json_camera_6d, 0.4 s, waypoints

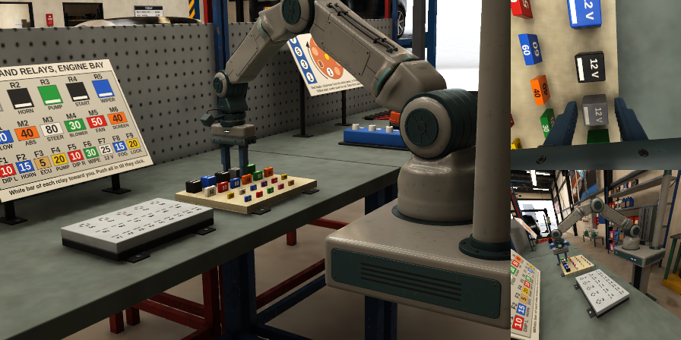R -52 3 1627, 4 98 21, -79 -10 61, 44. Base. Camera 1247, -4 -98 -22
{"arm": {"position": [-0.052, 0.003, 1.627], "rotation": [-0.615, 0.194, -0.765, -0.788, -0.098, 0.608], "gripper": 0.044}, "base": [0.000, 0.000, 0.000]}

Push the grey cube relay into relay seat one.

{"arm": {"position": [-0.052, 0.003, 1.627], "rotation": [-0.614, 0.194, -0.765, -0.788, -0.098, 0.608], "gripper": 0.022}, "base": [0.000, 0.000, 0.000]}
